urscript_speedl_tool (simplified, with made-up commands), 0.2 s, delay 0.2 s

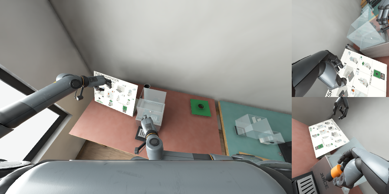R 3 637 226, 6 94 34, -29 -31 91, 45, tips 16 15 124, 26 77 125, 6 77 125, -13 40 61. L -267 518 439, 7 94 33, -87 22 -45, 30, tips 16 -23 123, 26 -70 125, 6 -70 125, -13 -40 66. Base. Head 0 55. Camera 842, 0 82 57, 100 0 0

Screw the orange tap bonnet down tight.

right: speedl(in_tool([0.002, -0.003, -0.005, -0.29, 0.62, -1.86]), a=5)
right: rq_move(136)
right: set_thumb([0.000, 0.000, 0.000])
right: set_index([0.000, 0.000, 0.000])
right: set_middle([0.000, 0.000, 0.000])
right: set_ring([0.000, 0.000, 0.000])
left: speedl(in_tool([0.000, 0.000, 0.000, 0.00, 0.00, 0.00]), a=5)
left: rq_move(174)
left: set_thumb([0.000, 0.000, 0.000])
left: set_index([0.000, 0.000, 0.000])
left: set_middle([0.000, 0.000, 0.000])
left: set_ring([0.000, 0.000, 0.000])
set_base([0.000, 0.000, 0.00])
set_head([0.00, 0.00])
